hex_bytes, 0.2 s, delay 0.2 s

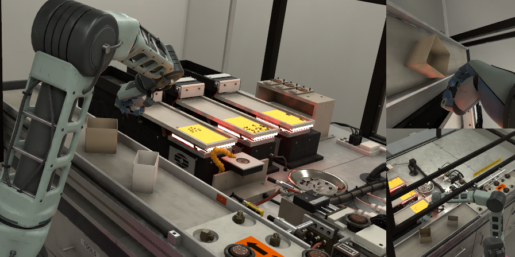R -118 457 1342, 14 87 48, -96 -1 30, 5, tips 15 25 91, 16 50 91, 6 37 55, -9 34 50, -18 34 45. Camera 644, 4 34 94, 99 -11 0

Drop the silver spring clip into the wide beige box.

8A29168507C88037C3FFF800800800800800800800800800800800800800800800
